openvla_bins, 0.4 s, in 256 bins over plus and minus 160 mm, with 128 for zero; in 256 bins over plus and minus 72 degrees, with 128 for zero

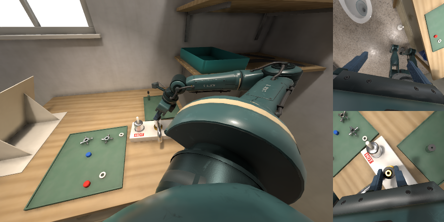R -46 23 567, -45 60 66, 31 -58 75, 31. L -380 236 -63, 0 79 61, 49 -53 69, 110. Base. Head -61 38. Camera 1310, 0 -79 -61

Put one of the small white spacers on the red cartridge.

119 117 107 128 127 125 107 128 128 128 128 128 128 255 128 128 128 128 128
